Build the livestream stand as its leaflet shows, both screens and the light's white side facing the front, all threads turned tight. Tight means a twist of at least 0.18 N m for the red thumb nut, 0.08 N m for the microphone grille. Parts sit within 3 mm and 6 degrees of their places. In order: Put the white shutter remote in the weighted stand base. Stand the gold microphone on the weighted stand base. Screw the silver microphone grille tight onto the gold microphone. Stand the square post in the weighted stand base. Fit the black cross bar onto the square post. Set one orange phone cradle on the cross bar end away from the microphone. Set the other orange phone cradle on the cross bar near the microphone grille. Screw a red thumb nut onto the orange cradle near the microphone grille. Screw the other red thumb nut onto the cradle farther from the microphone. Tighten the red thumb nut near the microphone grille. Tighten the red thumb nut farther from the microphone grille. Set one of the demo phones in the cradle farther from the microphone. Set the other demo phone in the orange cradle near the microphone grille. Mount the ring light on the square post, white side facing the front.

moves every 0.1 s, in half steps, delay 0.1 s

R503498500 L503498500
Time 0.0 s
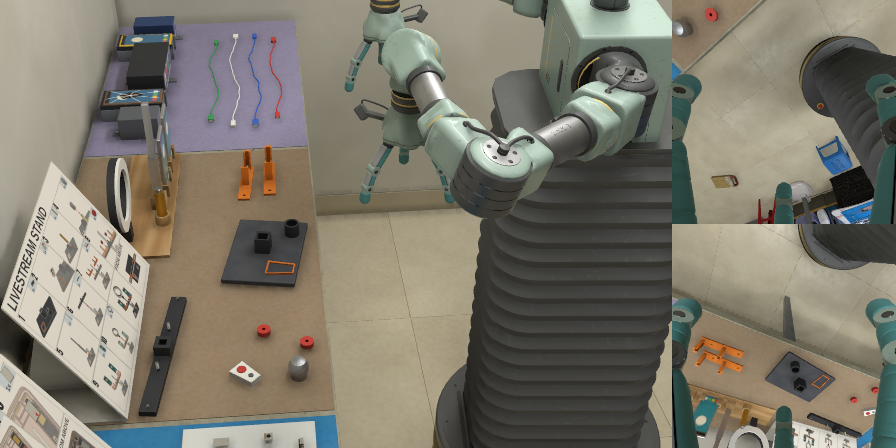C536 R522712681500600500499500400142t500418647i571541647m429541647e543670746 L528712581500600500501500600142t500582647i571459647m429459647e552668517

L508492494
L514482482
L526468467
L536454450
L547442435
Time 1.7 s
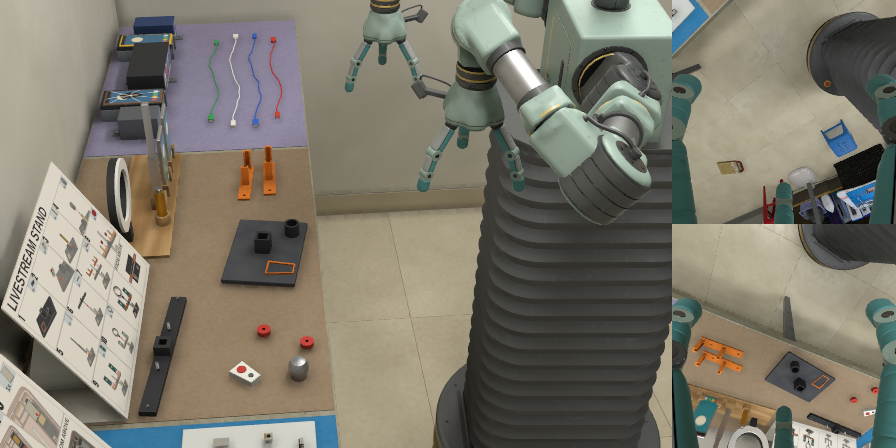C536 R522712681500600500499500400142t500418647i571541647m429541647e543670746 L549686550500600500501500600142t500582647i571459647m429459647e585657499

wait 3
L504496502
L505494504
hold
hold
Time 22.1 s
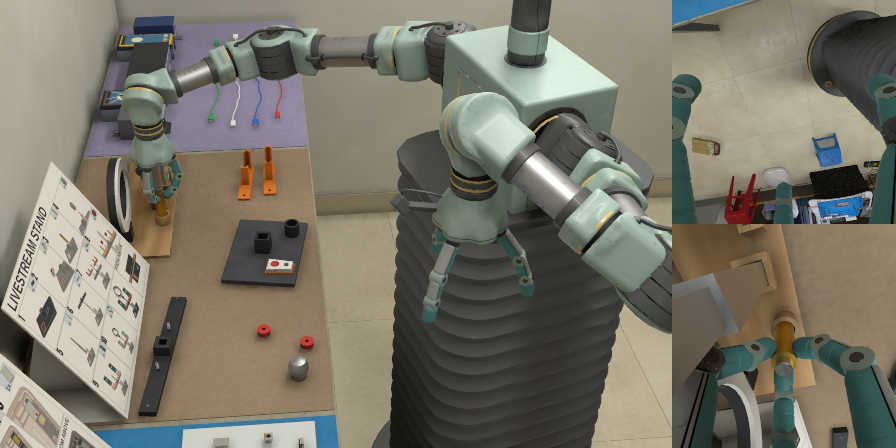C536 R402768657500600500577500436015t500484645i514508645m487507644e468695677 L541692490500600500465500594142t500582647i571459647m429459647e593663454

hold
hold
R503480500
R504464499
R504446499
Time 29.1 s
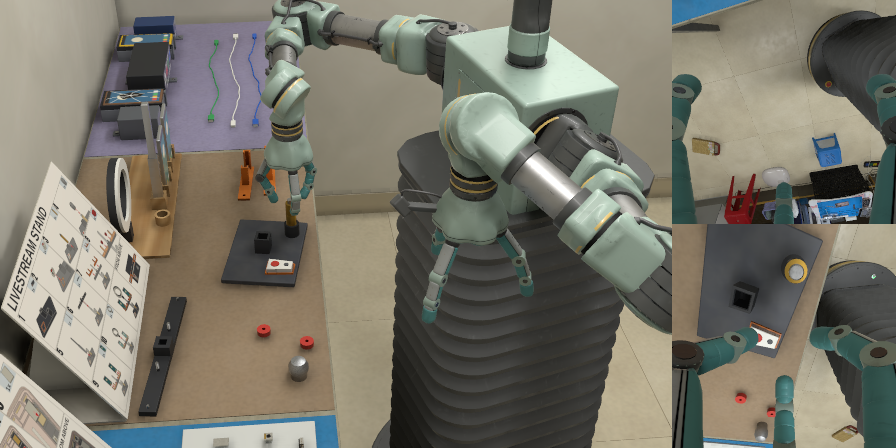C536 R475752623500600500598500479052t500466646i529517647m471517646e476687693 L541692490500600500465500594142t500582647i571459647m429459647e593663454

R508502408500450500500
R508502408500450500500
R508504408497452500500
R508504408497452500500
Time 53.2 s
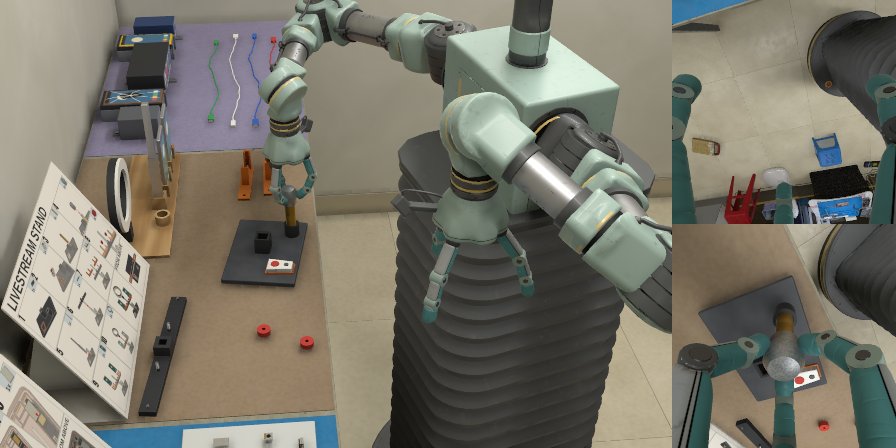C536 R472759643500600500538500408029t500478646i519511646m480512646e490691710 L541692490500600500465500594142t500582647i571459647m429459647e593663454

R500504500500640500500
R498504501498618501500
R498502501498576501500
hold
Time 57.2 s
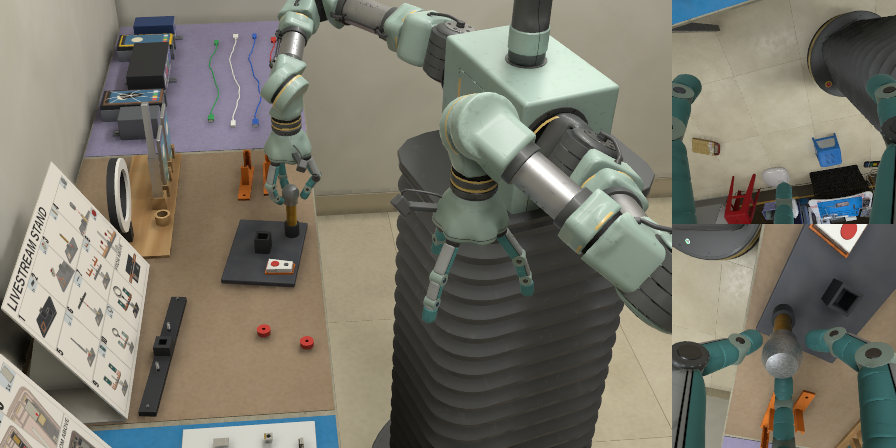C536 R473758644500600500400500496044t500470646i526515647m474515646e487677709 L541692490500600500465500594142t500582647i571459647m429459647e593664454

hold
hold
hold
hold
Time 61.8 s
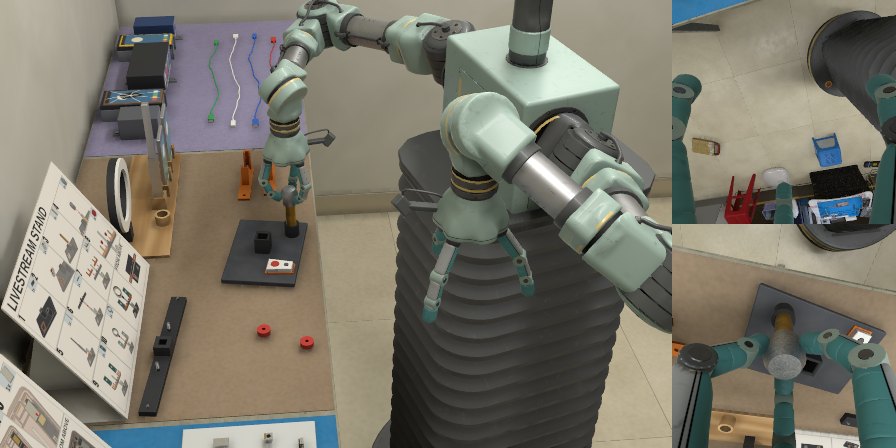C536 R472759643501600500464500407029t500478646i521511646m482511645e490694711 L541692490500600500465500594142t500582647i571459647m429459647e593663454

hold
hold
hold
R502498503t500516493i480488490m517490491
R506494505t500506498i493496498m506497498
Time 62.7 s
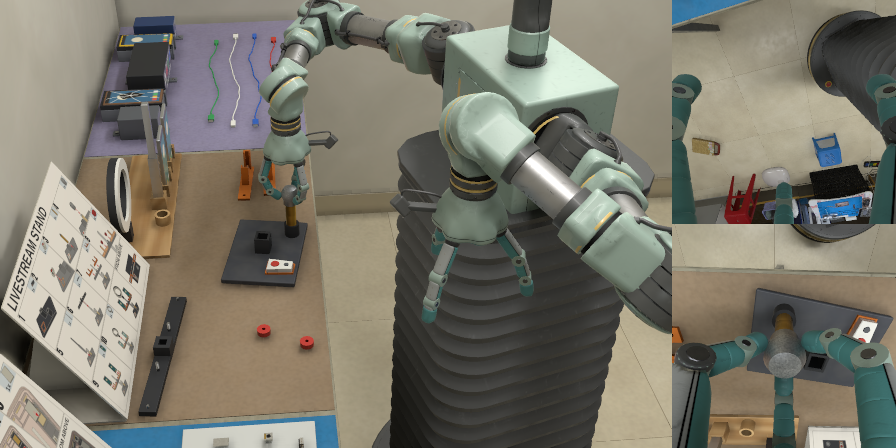C536 R473759643501600500464500407035t500475646i523513646m479512646e491693711 L541692490500600500465500594142t500582647i571459647m429459647e593663454

R501496502498384501500t500497500i502501500
R501498502498370501500m498501500
R501498502500364500500
R503498500500364500500t500499500i500501500m498501501
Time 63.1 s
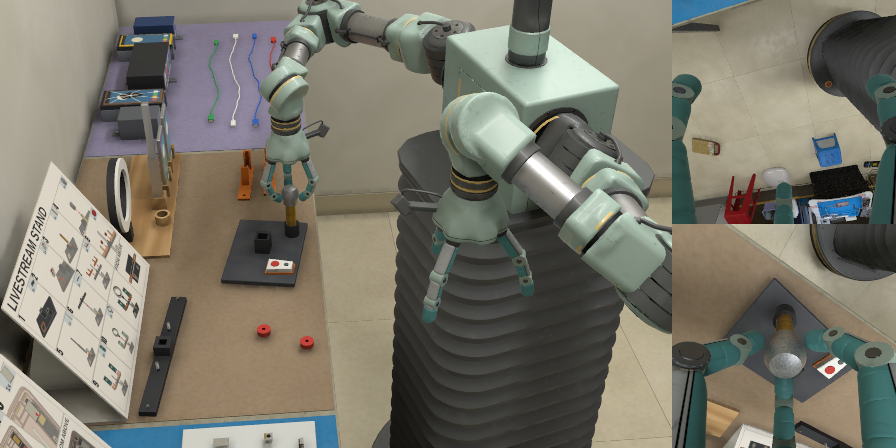C536 R473759644500600500531499405040t500472646i525514646m477513645e491692712 L541692490500600500465500594142t500582647i571459647m429459647e593663454

R503498500500362500500t500498500i500501500
R503498500500364500500m498501501
R500498500498362501500m498501501e494484495
R500498500498364501500
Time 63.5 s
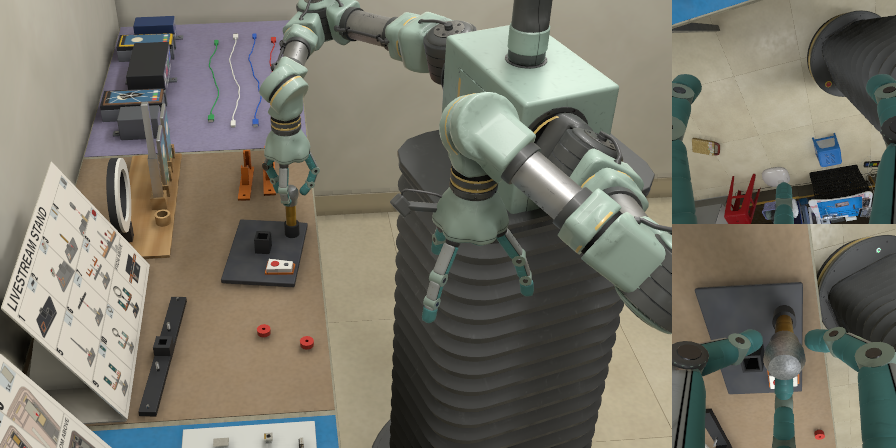C536 R473759644501600500589499454043t500470646i525514646m475514646e490690711 L541692490500600500465500594142t500582647i571459647m429459647e593663454

R501498502498362501500
R503498500500364500500
R503496500500364500500
R503498500500364500500e491484491
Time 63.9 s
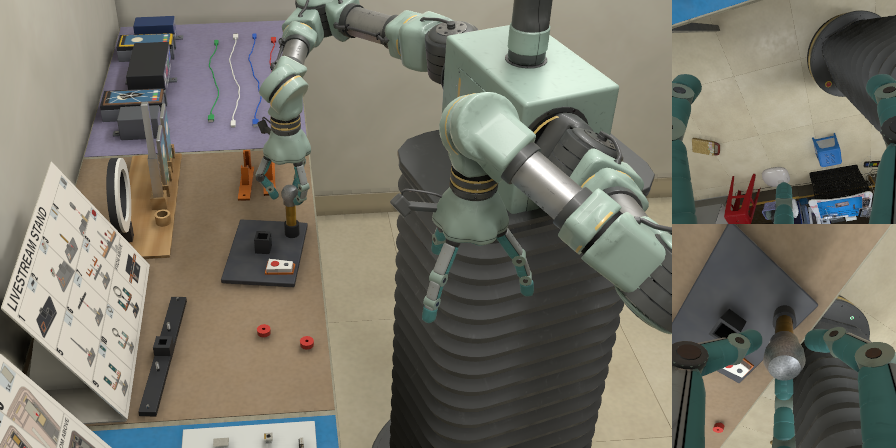C536 R473759644501600500596499529044t500470646i525515646m474515647e490687711 L541692490500600500465500594142t500582647i571459647m429459647e593663454

R501498502498362501500
R503498500498362501500
R503498500498362501500
R503498500500364500500
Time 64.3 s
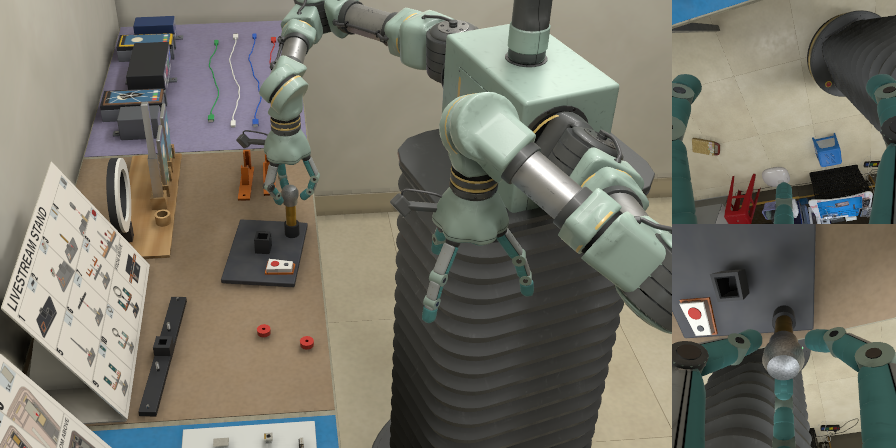C536 R473759644501600500548500588044t500470646i525515646m474515647e489685711 L541692490500600500465500594142t500582647i571459647m429459647e593663454

R503498500500364500500e491482494
R501498502500364500500
R501496502500362500500
R501496502500362500500
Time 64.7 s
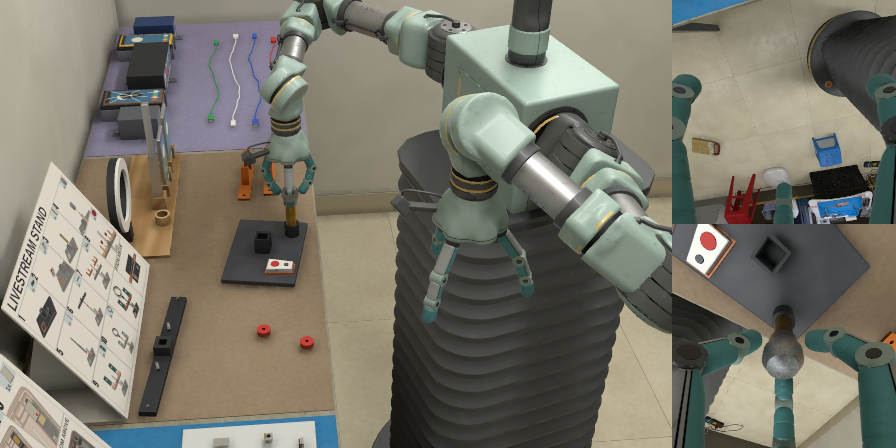C536 R473759644501600500474500597044t500470646i525515646m474515647e488682710 L541692490500600500465500594142t500582647i571459647m429459647e593664454

R503496500498362501500
R503498500498364501500
R503498500498364501500e495478493
R501498502500364500500
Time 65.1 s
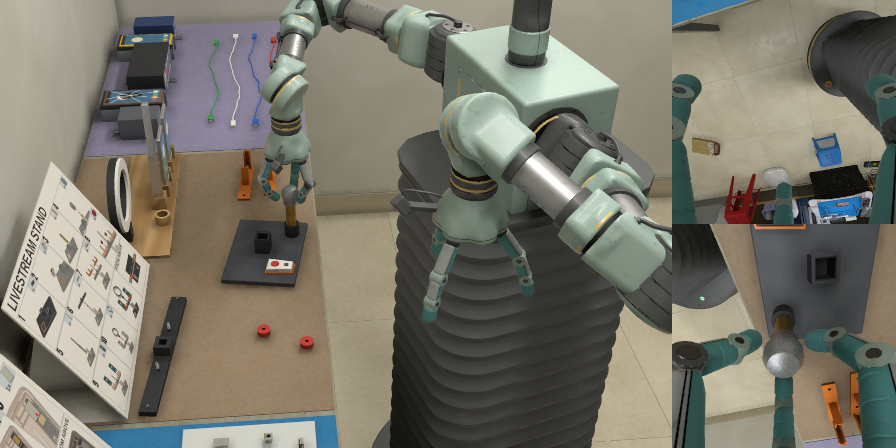C536 R473759644500600500414500551044t500470646i525515646m474515647e488680710 L541692490500600500465500594142t500582647i571459647m429459647e593663454

R501498502500362500500
R500498500500370500500
R502498499500406500500
R502498499500448500500
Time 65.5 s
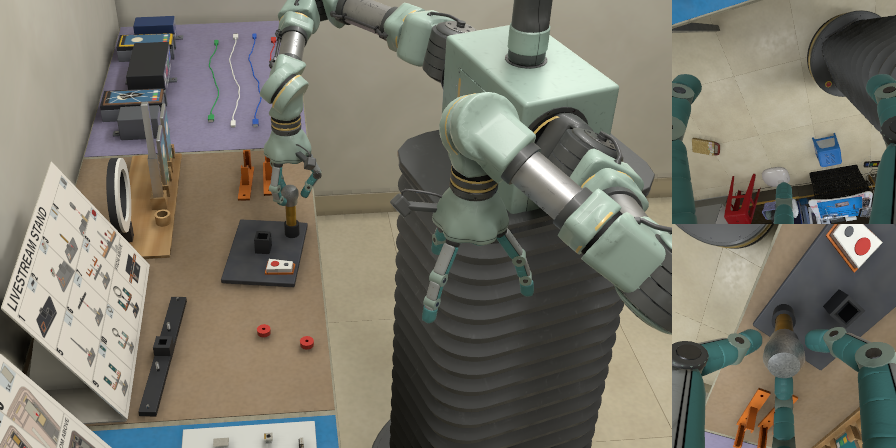C536 R473759643500600500402500482044t500470646i525515646m474515647e487677709 L541692490500600500465500594142t500582647i571459647m429459647e593663454

R503498500
R501498502500494500500
hold
hold
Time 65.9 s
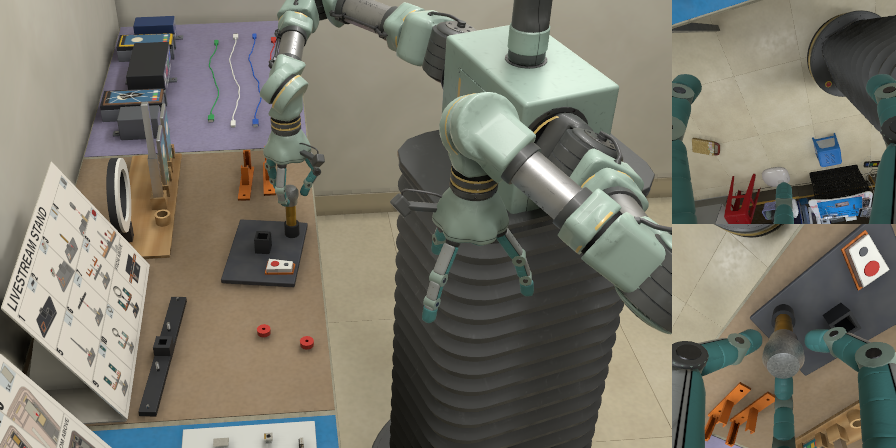C536 R473759644500600500404500473044t500470646i525515646m474515647e487677709 L541692490500600500465500594142t500582647i571459647m429459647e593663454

hold
Rt500504500i496498500m504498500
hold
Rt500504500m505497500
Rt500504500i496498500m505497500
Rt500504500m504497500
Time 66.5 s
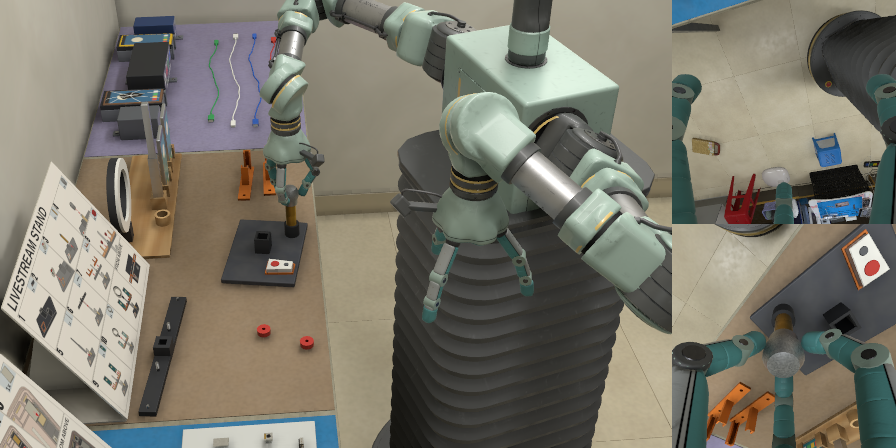C536 R473759644500600500404500473035t500474646i522513646m478512647e487677709 L541692490500600500465500594142t500582647i571459647m429459647e593663454

R503498500t500499500i501500500m502499500
Rt500507497i491494496m510494495
Rt500515493i481489490m520489489
Rt500522490i474485484m526485483
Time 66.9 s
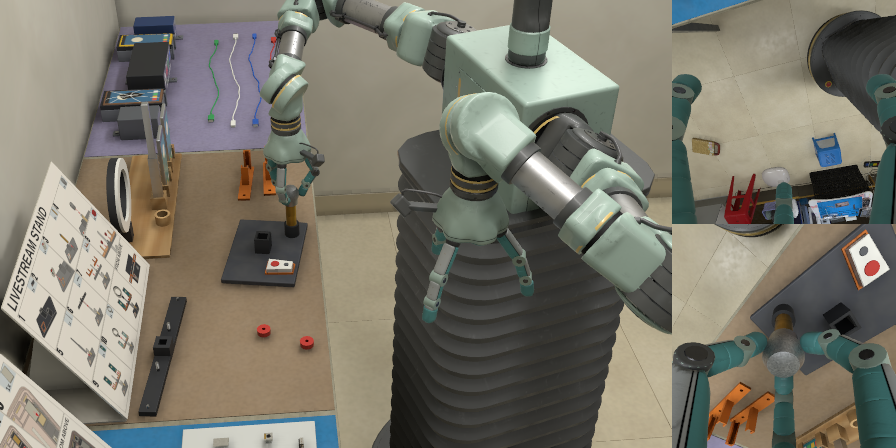C536 R473759644501600500404501473031t500476646i520511646m481511646e487677709 L541692490500600500465500594142t500582647i571459647m429459647e593664454

Rm525486485
R502498499t500520491i475486485
R498504497
R497506495500522500500
R497506495500562500500
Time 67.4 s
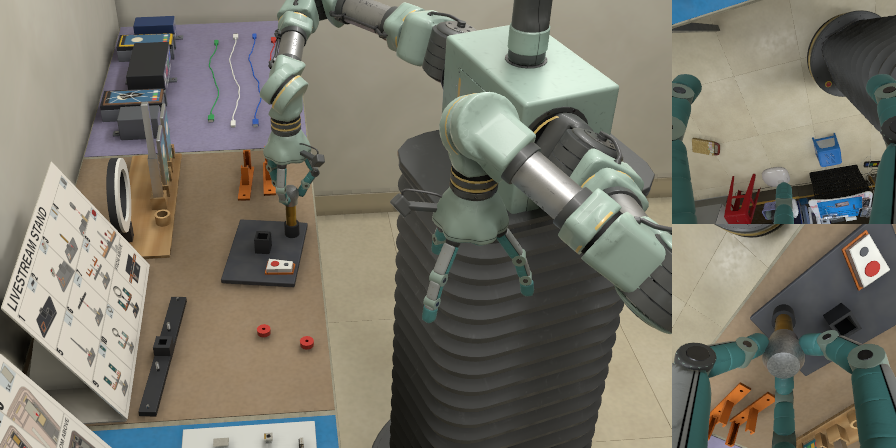C536 R473759643501600500404501473029t500477646i520512646m482511646e487677708 L541692490500600500465500594142t500582647i571459647m429459647e593663454

R498506497500600500500
R497506500501622502500
R498506501501630502500
R498504501500634503500
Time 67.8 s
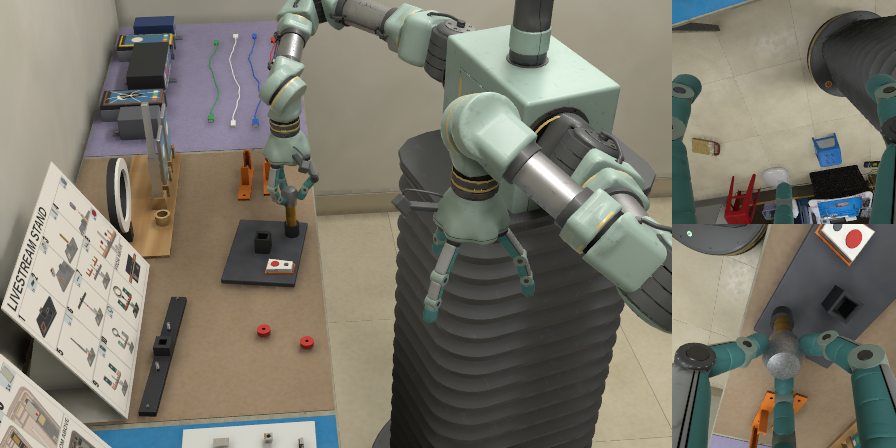C536 R473759643501600501403501525029t500477646i519512646m481511646e487679708 L541692490500600500465500594142t500582647i571459647m429459647e593663454

R498504501500634503500e503516505
R498504501498634501500
R498504501498634501500
R498504501500634503500
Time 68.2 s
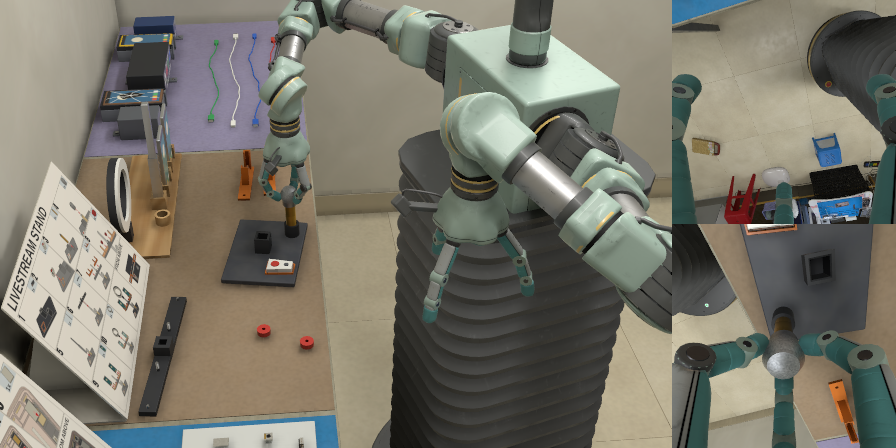C536 R473759643501600500446500584029t500477646i519512645m481511646e487682709 L541692490500600500465500594142t500582647i571459647m429459647e593663454

R498504501501634502500
R498504501501634502500
R498504501500636500500i477485486e501512502
R498504501498636501500
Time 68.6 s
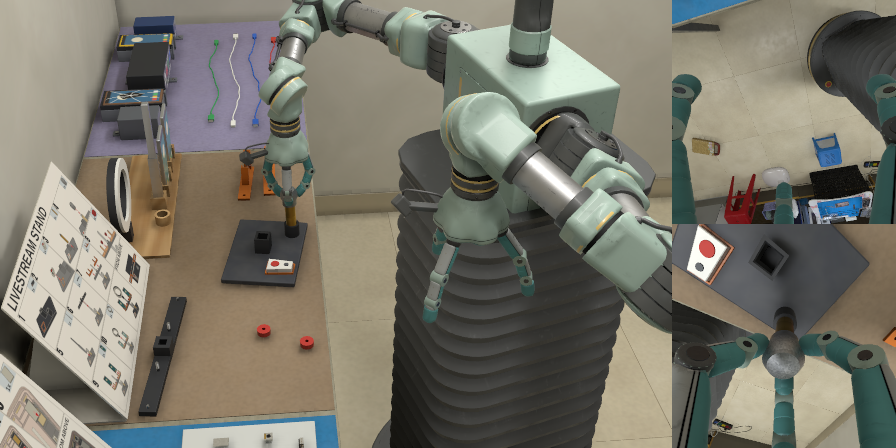C536 R473759643501600500517499599029t500477646i519512645m481511646e488685709 L541692490500600500465500594142t500582647i571459647m429459647e593663454

R498504501498636501500
R498504501501634502500
R498504501501634502500m523484486
R498504501500634500500
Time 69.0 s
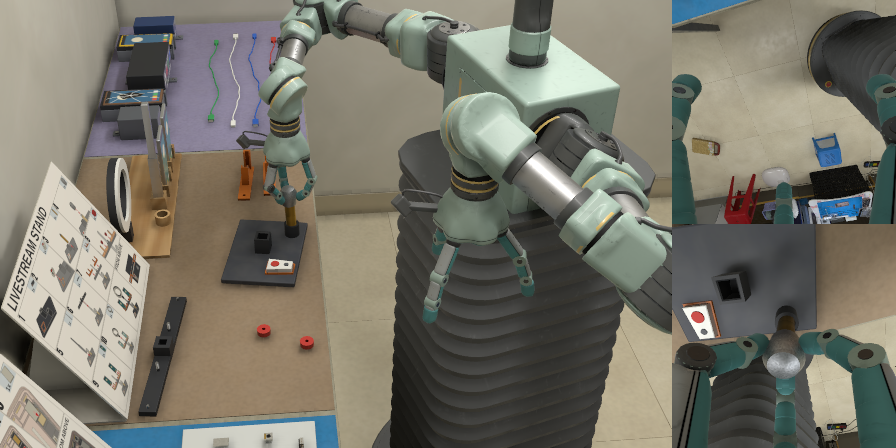C536 R473759643501600500580499560029t500477646i521511645m483512646e488687710 L541692490500600500465500594142t500582647i571459647m429459647e593664454

R498504501500634500500
R500504503500634500500
R497506500500612500500
R495508496500574500500
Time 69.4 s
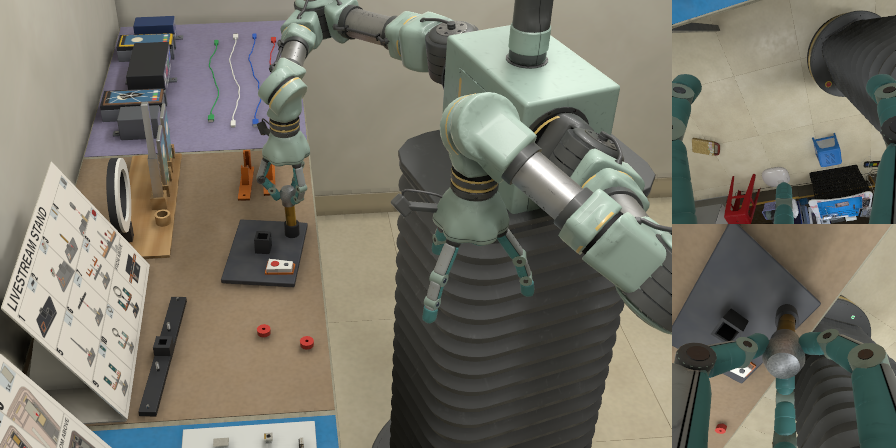C536 R472759643501600500600499491029t500477646i521511645m482512646e489690710 L541692490500600500465500594142t500582647i571459647m429459647e593663454

R494510495500560500500e493506493
R495510496501582502500i474487486m521483486
R496510498500614503500
R497510500500638503500i472489486m519481487
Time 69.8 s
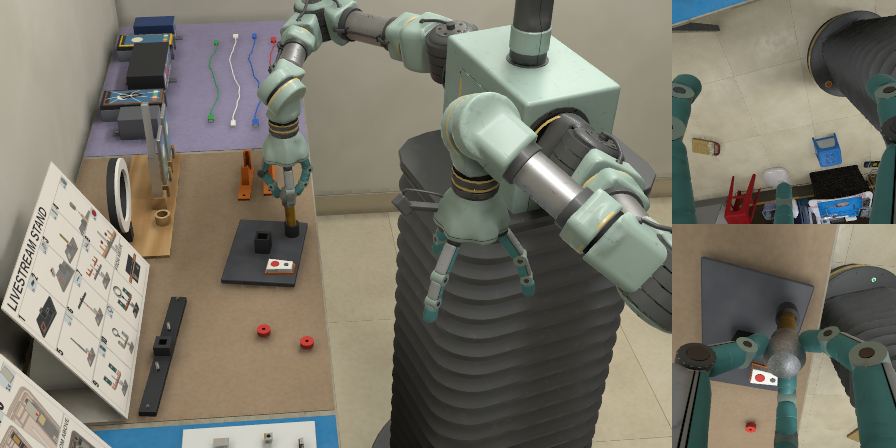C536 R472759642501600501587500450029t500477646i523510645m484513645e488691709 L541692490500600500465500594142t500582647i571459647m429459647e593664454

R497510500498646501500
R498510501498648501500i473487486m522484485
R497510500498648501500
R498510501498650501500e504520499
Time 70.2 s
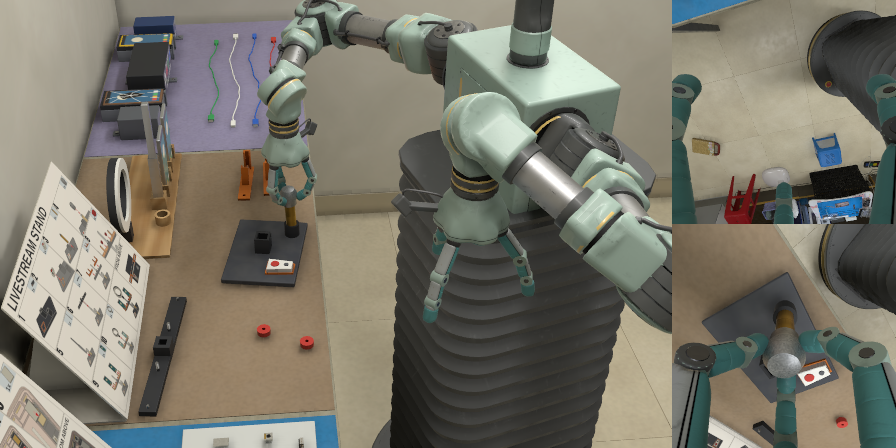C536 R472759642500600501525501403029t500477646i522509645m484512646e489694710 L541692490500600500465500594142t500582647i571459647m429459647e593664454

R499510498498624501500
R499508498498580501500
R501506502
R507500507
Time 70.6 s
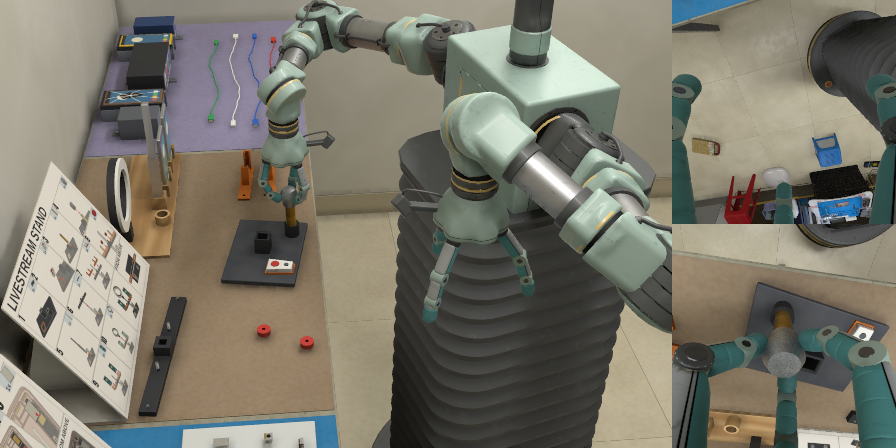C536 R472759642501600501463501407030t500476645i523508645m485512645e489695709 L541692490500600500465500594142t500582647i571459647m429459647e593664454

R510496510498506501500
hold
R506498505
hold
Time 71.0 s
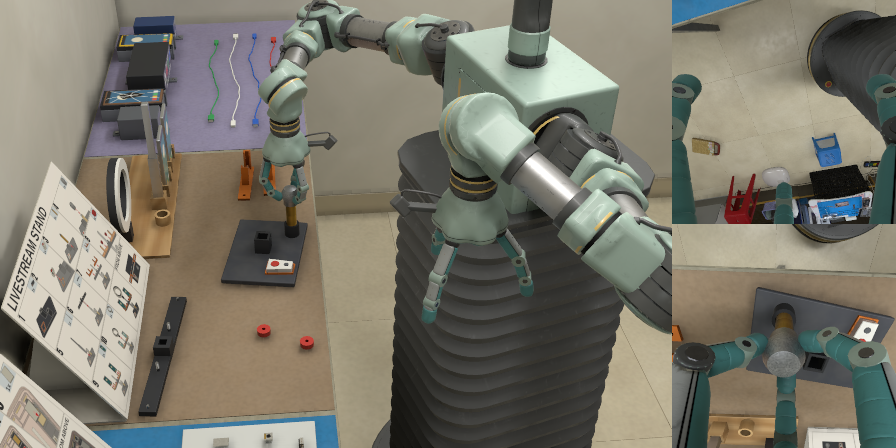C536 R472759643501600501460501408029t500476646i522510646m484512646e491695711 L541692490500600500465500594142t500582647i571459647m429459647e593664454

hold
hold
Rt500515494i480490490m518489490
Rt500505498i493496497m506496497
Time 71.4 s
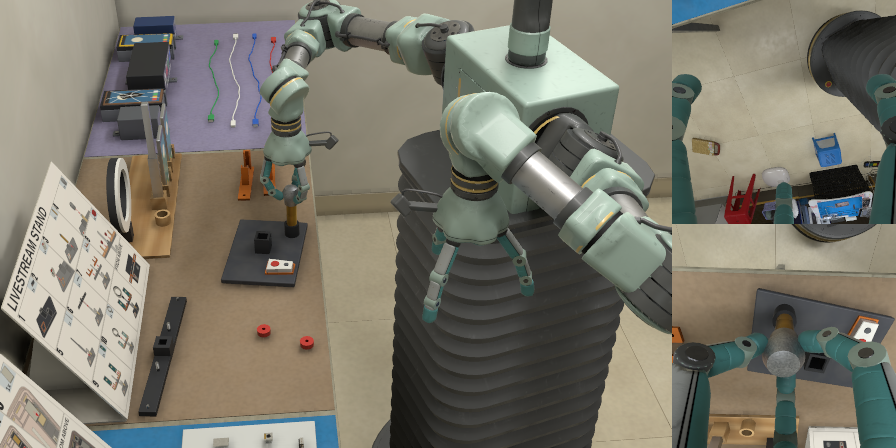C536 R473759643500600500460500408031t500475646i523510646m483512646e491695711 L541692490500600500465500594142t500582647i571459647m429459647e593664454

Rt500499500i501500500m499500500
Rt500498500i502501500m498501500
Rt500497500i502502500m498501500
Rt500496500i503502500m497502500
Rt500492500i506505500m489505500
Rt500495500i504505500
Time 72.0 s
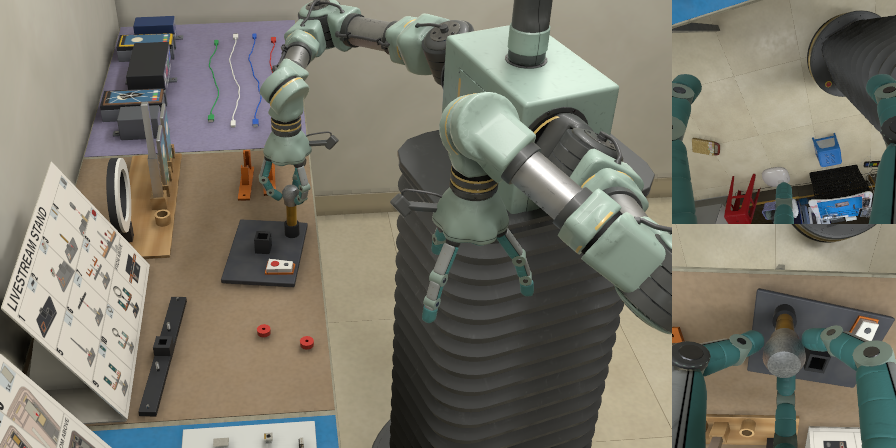C536 R473759643500600500460500408042t500470646i527513646m479515646e491695711 L541692490500600500465500594142t500582647i571459647m429459647e593664454

Ri503504501m492503501
Rt500499501
Rm499500500
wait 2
R503482500
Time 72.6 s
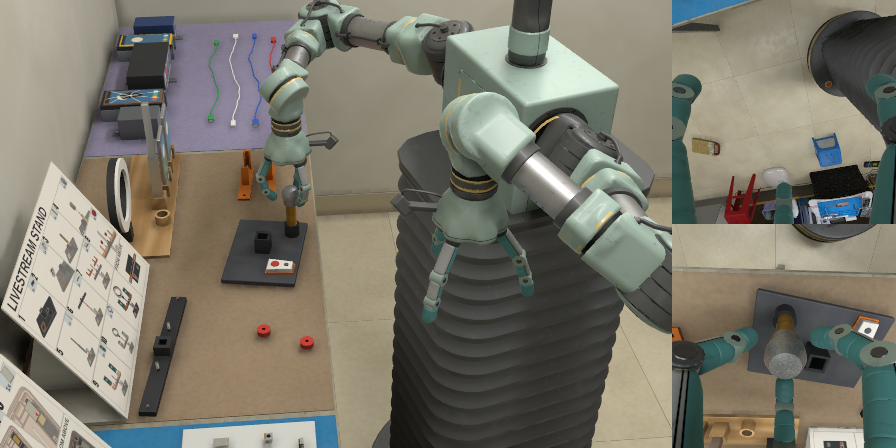C536 R473759643500600500460500408052t500466647i530517647m471517646e491695711 L541692490500600500465500594142t500582647i571459647m429459647e593664454

R501464502t500505500i496498500m503498501
R500446503498498501500t500506500i495498500
R496438505500494500500t500506500i495498500m504497500
R476434515500484500500t500502500i498499500
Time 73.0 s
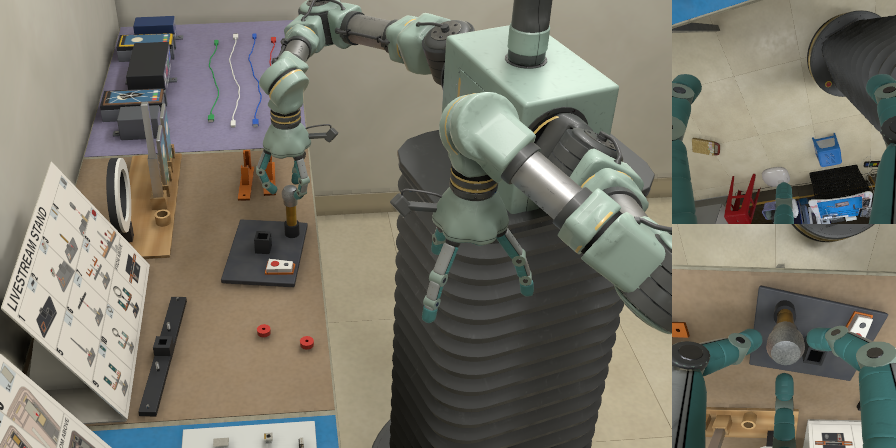C536 R473752644500600500461500408043t500472647i526515647m474516647e491692712 L541692490500600500465500594142t500582647i571459647m429459647e593664454

R450432526500474500500t500507498i492495497m508495497
R420436539500464500500t500502500i497499500m503498500
R399444547500458500500t500507497i492496497m507496497
R391454553500458500500t500498501i501501501m499501501
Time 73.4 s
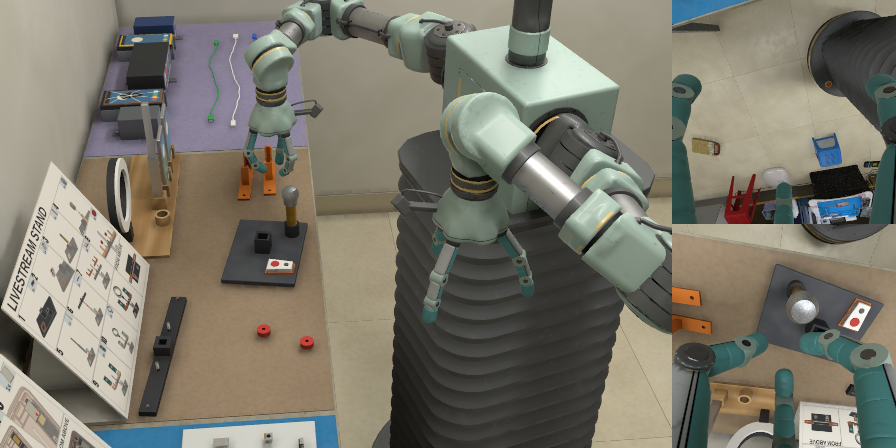C536 R461742649500600500477500403032t500476646i521512646m479512646e491687713 L541692490500600500465500594142t500582647i571459647m429459647e593664454

R394462551500460500500i502501501m498501501
R411472544500466500500
R431478534500472500500
R459486522
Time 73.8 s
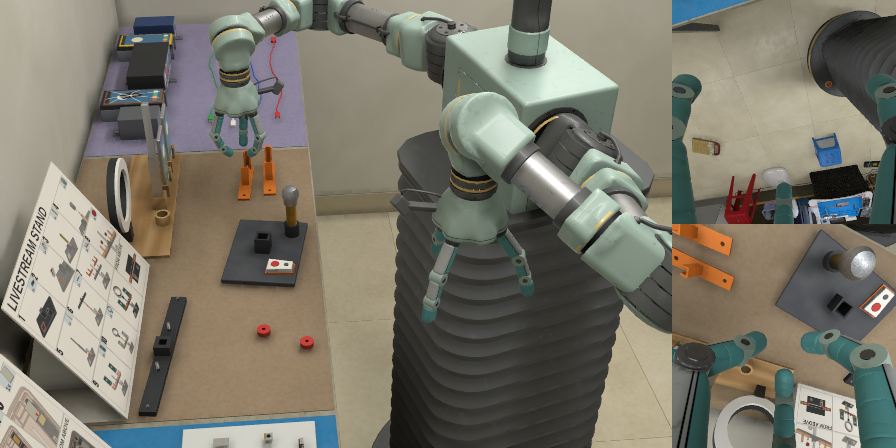C536 R445737656501600500497500400036t500474647i522513646m478513646e489684711 L541692490500600500465500594142t500582647i571459647m429459647e593664454

R481492511
hold
hold
hold
B501500500
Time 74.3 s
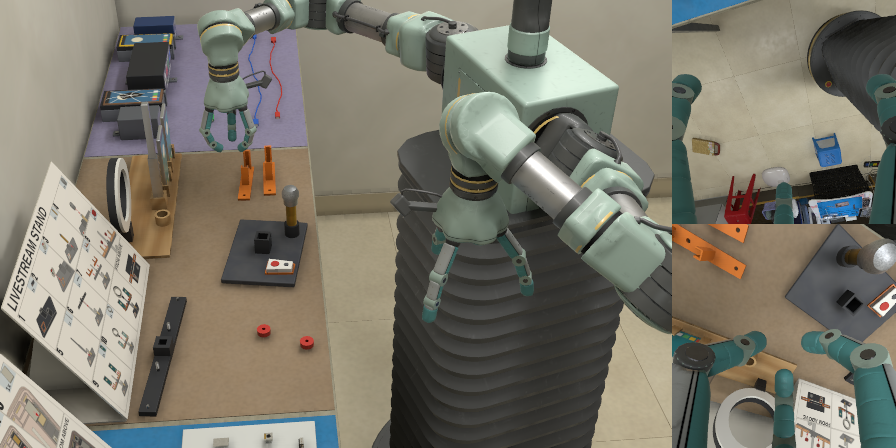C536 R443737657501600500501500400036t500474647i522513647m478513646e489684710 L541692490500600500465500594142t500582647i571459647m429459647e593664454

B508497499
B520492498
B530488498
B533488498
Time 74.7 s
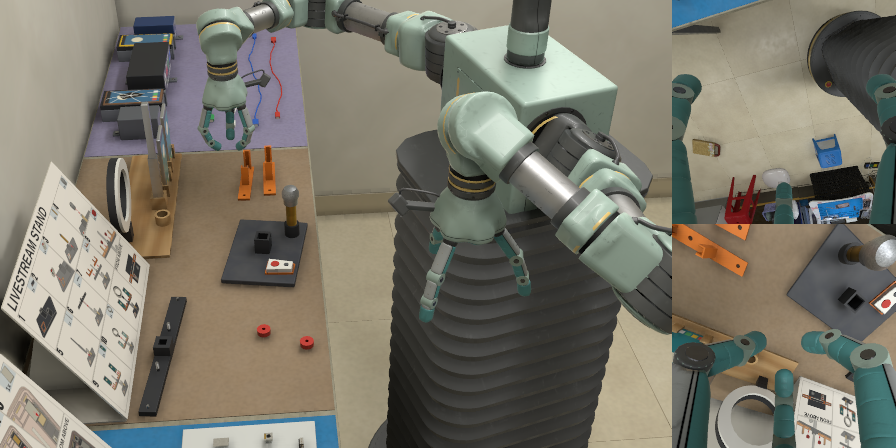C536 R439735658500600500500500400036t500474647i522513647m478513646e481684711 L537692490499600500465499594142t500582647i571459647m429459647e585664454

B528490498
B515494498
hold
hold
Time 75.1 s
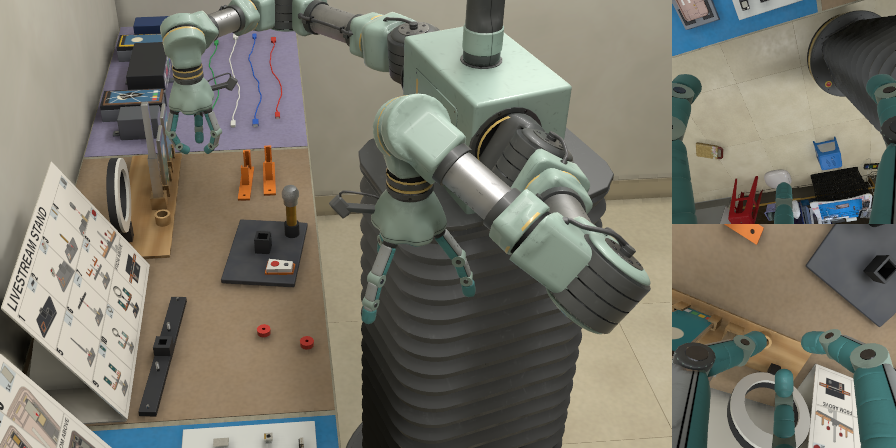C536 R425738659502600500500500400036t500474647i522513647m478513646e475684712 L520693490502600500466500594142t500582647i571459647m429459647e576664454

hold
R499498498
hold
hold
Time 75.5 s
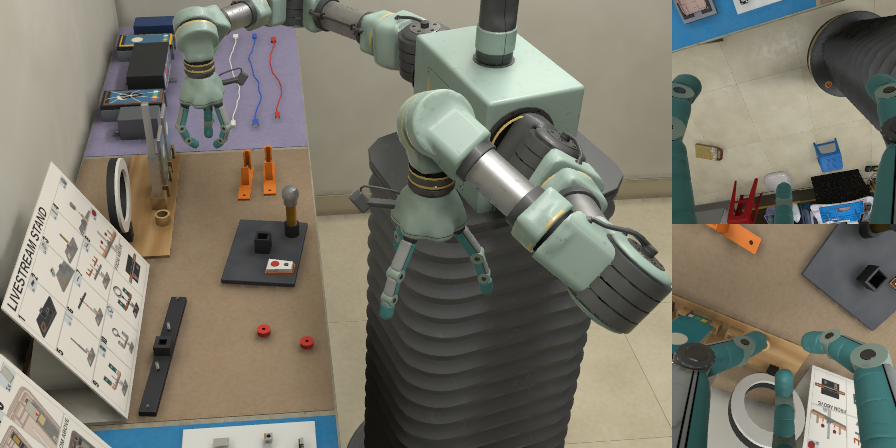C536 R430736659500600500500500400036t500474647i522513647m478513646e475684711 L526692490500600500466500594142t500582647i571459647m429459647e576664454

hold
hold
hold
hold
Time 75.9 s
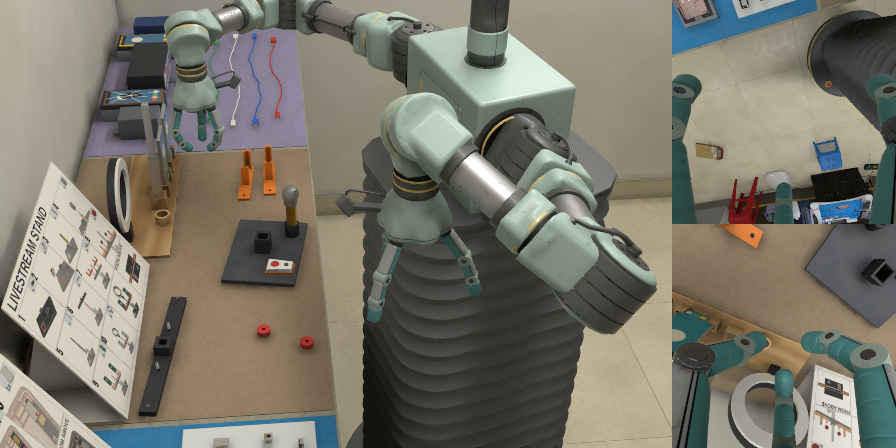C536 R427737659501600500500500400036t500474647i522513647m478513646e475684712 L524692490500600500466500594142t500582647i571459647m429459647e576664454

hold
hold
R485482506500488500500
R472462515500476500500
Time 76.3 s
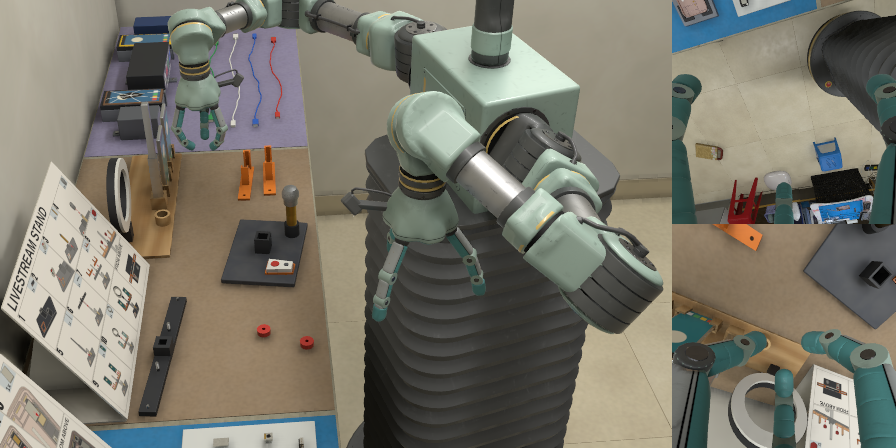C536 R428736659501600500500500400036t500474647i522513647m478513646e474684711 L524692490500600500466500594142t500582647i571459647m429459647e576664454

R457442523500464500500
R450432526500456500500
R444428528500452500500
R441426527501450502500 L503498500
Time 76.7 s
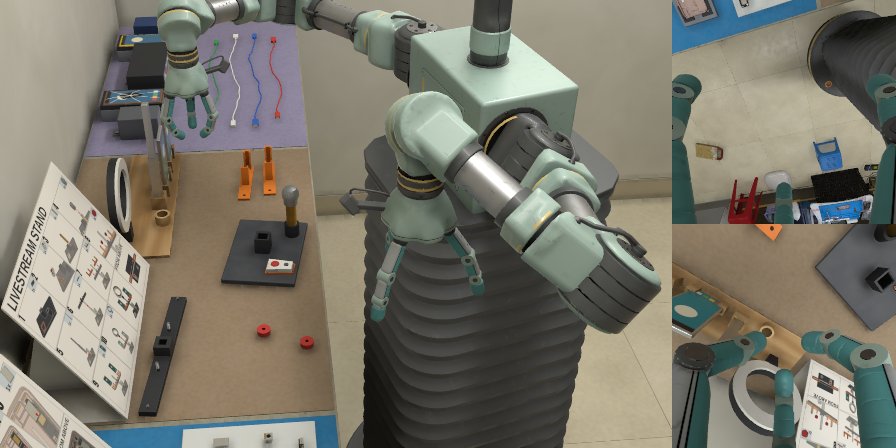C536 R421728662501600500520499402036t500474647i522513647m478513646e472678709 L525692490500600500466500594142t500582647i571459647m429459647e576664454

R439426528501450502500
R439426528501450502500
R438426530501450502500
R438430530501448502500
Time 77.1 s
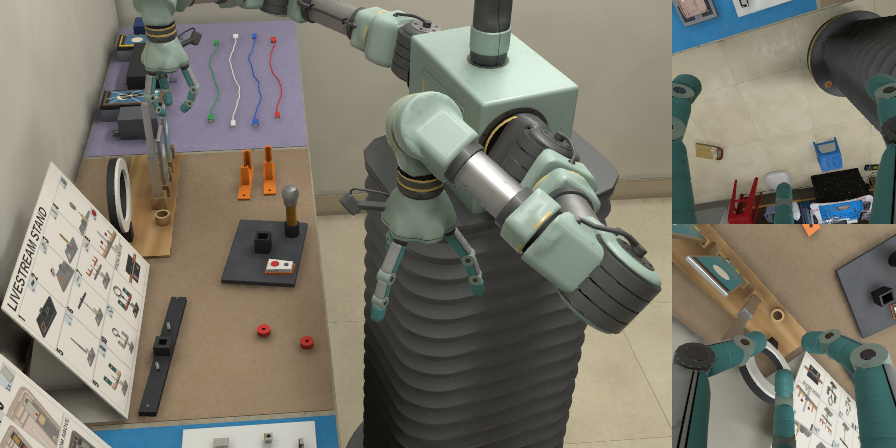C536 R410716667501600500546500411036t500474647i522513647m478513646e468671703 L524692490500600500466500594142t500582647i571459647m429459647e576664454

R434442532501448502500
R436460531501450502500
R453494524501460502500
R473522514501470502500
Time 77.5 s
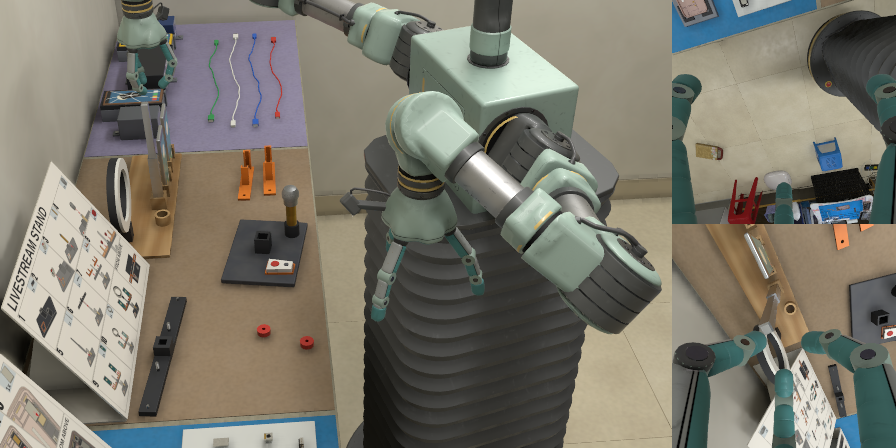C536 R399708672501600500569500428036t500474647i522513647m478513646e463664695 L525692490500600500466500594142t500582647i571459647m429459647e576664454

R490528507500482500500
hold
hold
hold
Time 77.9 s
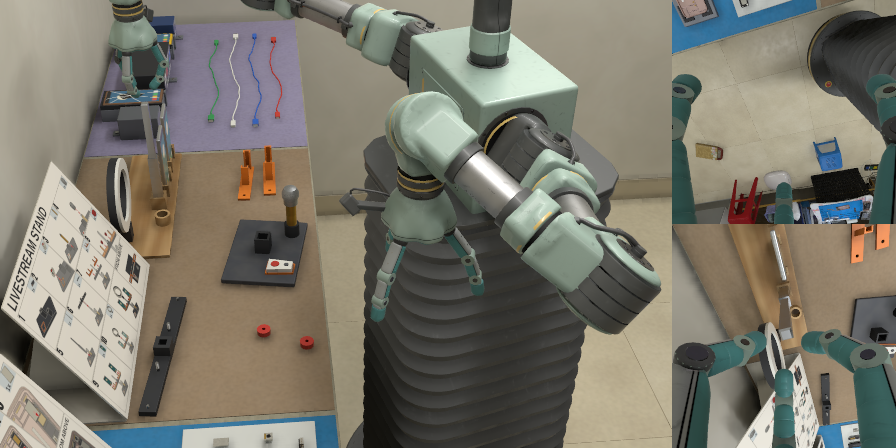C536 R396712673501600500576500436036t500474647i522513647m478513646e462666695 L524692491500600500466500594142t500582647i571459647m429459647e576664454

hold
hold
hold
R504498499
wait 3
